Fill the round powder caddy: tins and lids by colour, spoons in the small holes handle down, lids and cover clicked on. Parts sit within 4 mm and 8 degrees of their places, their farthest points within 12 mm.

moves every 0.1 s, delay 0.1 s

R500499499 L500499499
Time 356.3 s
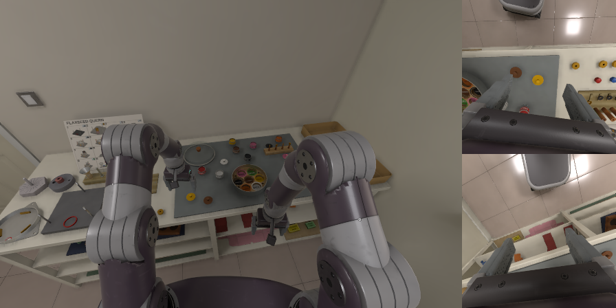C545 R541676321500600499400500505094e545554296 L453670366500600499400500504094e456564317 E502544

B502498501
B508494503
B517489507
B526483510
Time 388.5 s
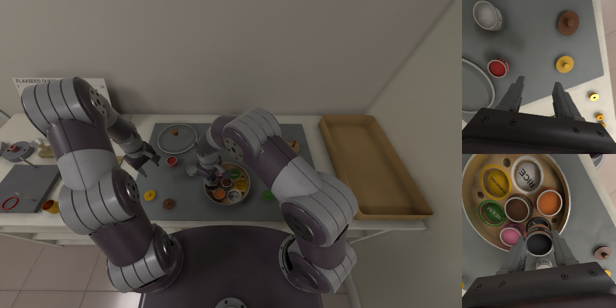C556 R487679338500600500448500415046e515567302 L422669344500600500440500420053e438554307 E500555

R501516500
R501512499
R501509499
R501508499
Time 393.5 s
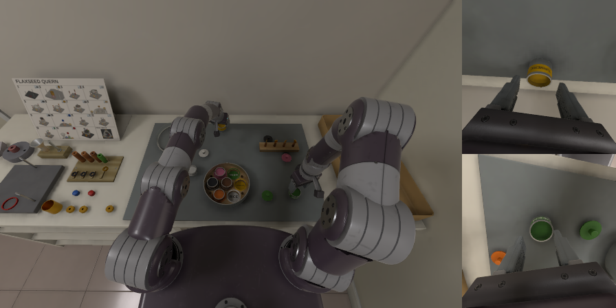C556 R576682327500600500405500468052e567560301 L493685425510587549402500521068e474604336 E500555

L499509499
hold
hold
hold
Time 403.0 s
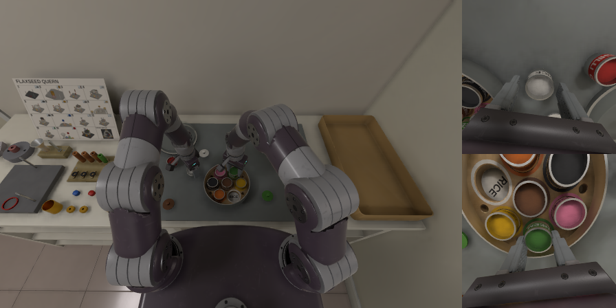C556 R511688352500600500415500552046e527574314 L461690354500600500437500578068e460570323 E500555

R500502499
hold
hold
R501500499500500500510 L501499499500500500460
R501500499500500500506 L501499499500500500460
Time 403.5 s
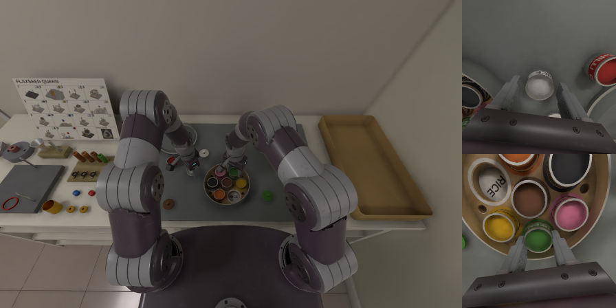C556 R511689352500600500414500552046e527575314 L461690354500600500437500578068e460570323 E500555

L500499499500500500460
L500499499500500500490
R500492499 L501493499500499500490
R500480499 L502482498500497500490
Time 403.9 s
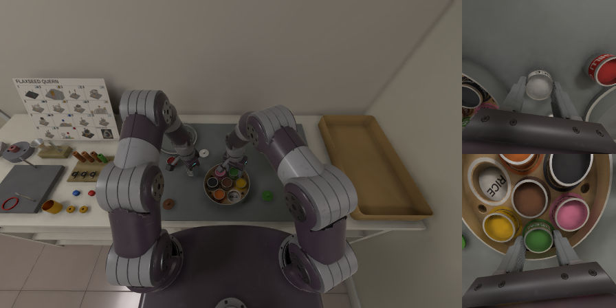C556 R511690352500600500414500552052e527575314 L461690354500600500437500578047e460570323 E500555

R506469506501497500500 L508472494500492500500
R517465517502493499500 L519466487500487500500
R527470530503491499500 L530470481500484500500
R534483539503490498500 L539481476500484500500
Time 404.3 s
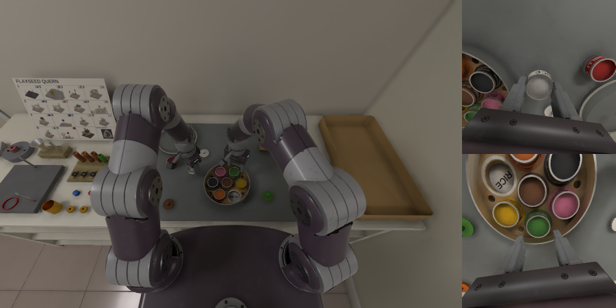C556 R515679355501600501412500548052e531568312 L464680352500600500429500570047e463562317 E500555

R537494544504489498500 L543491473499483499500
R537499544504490498500 L543497472499483499500
R537499544504490498500 L543499471499483499500
R538499544504489499500 L544499471500483499500
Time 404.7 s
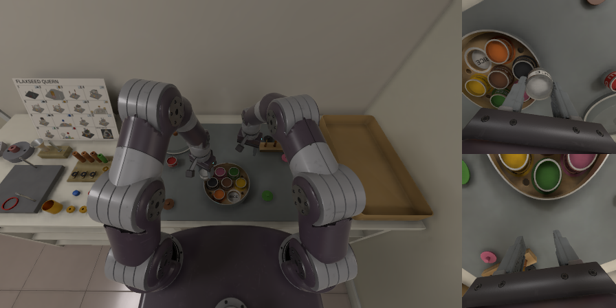C556 R529675372502600506406500534052e538571318 L480675342499600500414499551047e472556310 E500555

R538499544505489499500 L544500471500483499500
R538500545505490499500 L544500470499483499500
R537503545505490499500 L540501473499485499500
R536508543505490499500 L533502478500487499500
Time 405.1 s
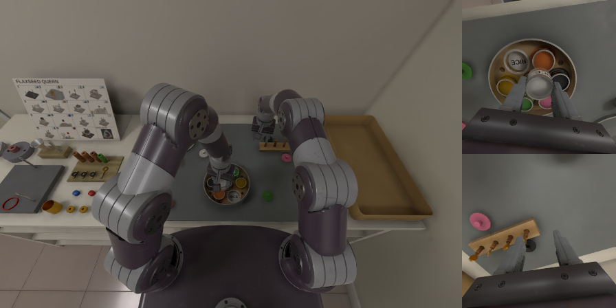C556 R545674391501599511402499519052e547579326 L498675330499600500404499528047e484555303 E500555

R530515536504490499500 L523503485500491499500
R520522525504492499500
R510520514503495499500
R503510505 L499499499
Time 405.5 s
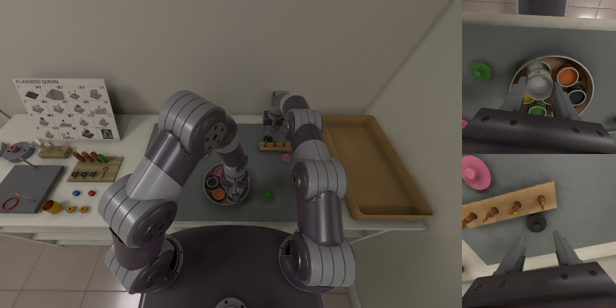C556 R557681406500599516400499506052e554595333 L508677323500600500401500516047e490556299 E500555

hold
hold
hold
hold
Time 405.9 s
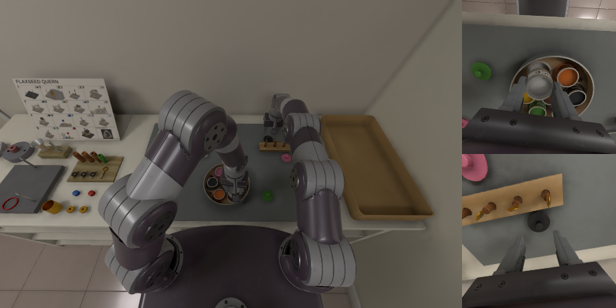C556 R559683407501599517400500504052e555598334 L508677323500600500401500516047e490556299 E500555

hold
R498499499 L498499500
hold
hold
R499499499
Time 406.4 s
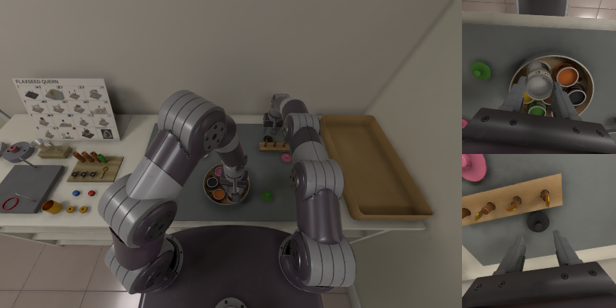C556 R558683407501599517400500504052e554598334 L508677324500600500401500516047e490556300 E500555

hold
R499500499500499500486 L500500499
R499506497 L500507499
R499513496501500500500 L500514500
R499517496 L499517500
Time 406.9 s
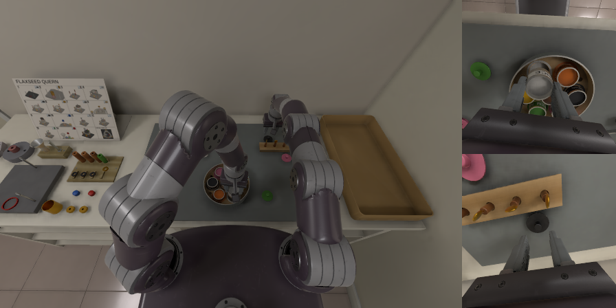C556 R558685407500599517400500503038e554598334 L508678324500600500401500516047e490557300 E500555

R499517498 L499516500
R499513498 L499513499
R499509499 L499509499
R500503499 L499508499
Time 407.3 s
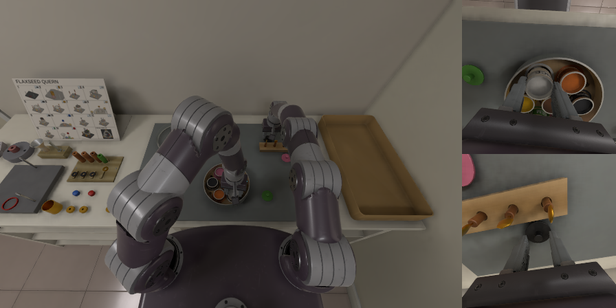C556 R558692406500598517400500504038e554602334 L508685324500600500401500516047e493562304 E500555

L500507499
L500506499
L499505499
R499499499 L499502499
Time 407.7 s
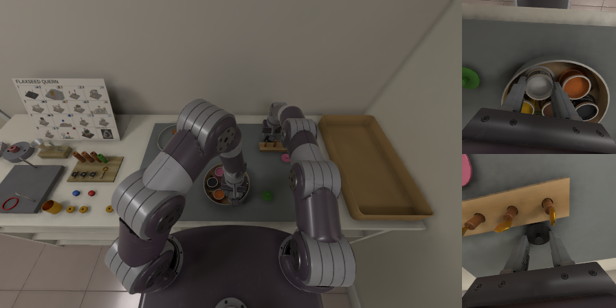C556 R558693406500598518400500504038e554603335 L508688324500600500401500516047e494565305 E500555

hold
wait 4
R500498499
hold
hold
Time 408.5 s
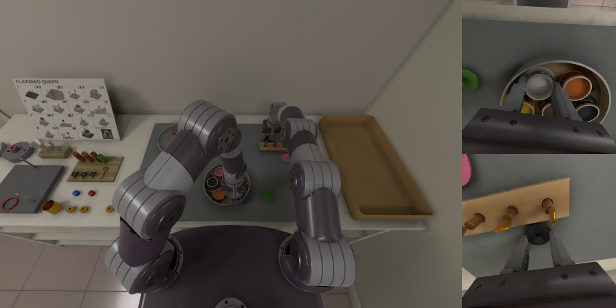C556 R558693406500598518400500504038e554603335 L508689324500600500401500516047e494565306 E500555

hold
L499499499
hold
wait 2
R499498498500500500462 L500499499500500500510
